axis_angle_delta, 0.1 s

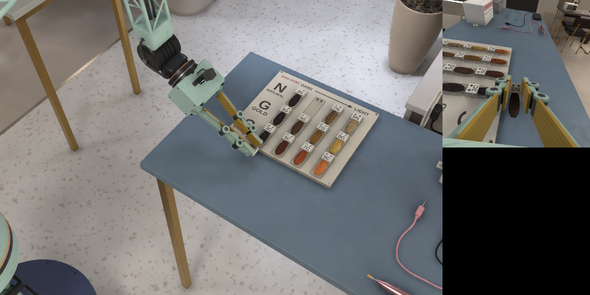R 468 648 56, 84 -1 -54, -1 -100 0, 25. Camera 914 -45 1082, -38 49 -78, 81 58 -3

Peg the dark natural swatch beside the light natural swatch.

position: 0.6 2.1 1.6; rotation: 0.00 0.00 1.00 7.0; gripper: 0.0
